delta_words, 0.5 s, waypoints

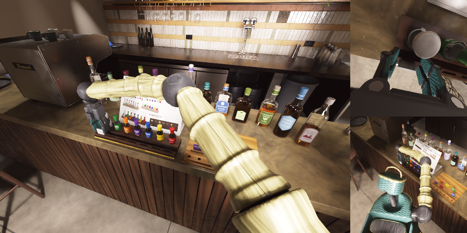R -419 558 654, 0 100 0, 95 0 -32, 54. Base. Head -16 36. Camera 618, 0 59 81, 100 0 0

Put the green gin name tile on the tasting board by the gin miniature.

R right 7 up 29 near 4 tipaway 0 open 4 B500500500
